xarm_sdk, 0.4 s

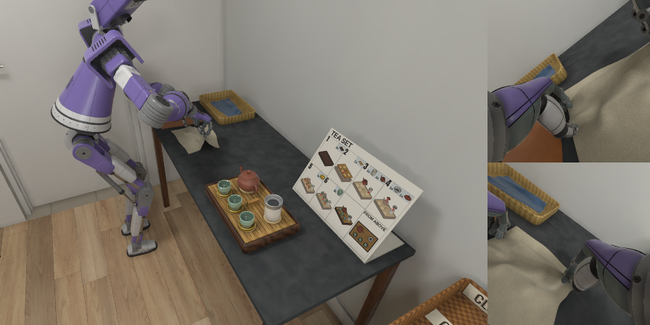R 385 -241 838, 0 0 -100, 100 -1 0, 0, tips 11 50 118, 20 39 121, 3 57 124, -13 47 121. L 388 -52 791, 3 0 -100, -100 1 -3, 35, tips 15 -21 124, 21 -71 125, 4 -71 125, -12 -72 121. Base. Camera -65 -1518 1636, 38 72 -59, 89 -45 3
right.set_servo_cartesian([385.2, -240.8, 837.8, -179.9, -0.1, 89.3])
right.set_gripper_position(0)
right.move_thumb(10.9, 50.2, 117.6)
right.move_index(19.9, 38.6, 120.9)
right.move_middle(3.4, 57.0, 123.6)
right.move_ring(-12.7, 46.8, 121.4)
left.set_servo_cartesian([387.9, -51.9, 791.0, -178.0, 0.2, -90.7])
left.set_gripper_position(310)
left.move_thumb(14.9, -21.1, 123.9)
left.move_index(20.8, -70.7, 125.4)
left.move_middle(4.1, -71.3, 125.1)
left.move_ring(-12.1, -71.7, 121.4)
base.move(0.0, 0.0, 0.0)

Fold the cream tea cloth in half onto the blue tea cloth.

right.move_thumb(19.3, 71.5, 105.0)
right.move_index(18.0, 24.5, 111.8)
right.move_middle(4.2, 48.9, 119.7)
right.move_ring(-12.6, 46.5, 122.1)
left.set_servo_cartesian([386.4, -51.5, 782.6, -178.0, 0.2, -90.6])
left.set_gripper_position(261)
left.move_thumb(15.0, -23.6, 123.9)
left.move_index(20.8, -68.2, 124.9)
left.move_middle(4.1, -69.9, 124.6)
left.move_ring(-12.1, -71.5, 121.4)
base.move(0.1, -0.1, 0.0)
